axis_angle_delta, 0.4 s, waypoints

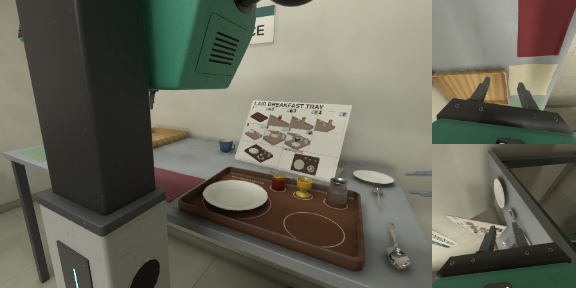R 435 -525 79, 70 61 -38, -28 -26 -92, 37. L 370 433 243, 6 25 -97, -96 26 0, 62. Base. Camera -328 -342 335, 84 49 -25, 50 -86 0

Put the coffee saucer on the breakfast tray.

right position: 11.0 1.2 -1.5; rotation: 0.11 -0.16 -0.98 1.8
left position: 0.0 0.0 0.0
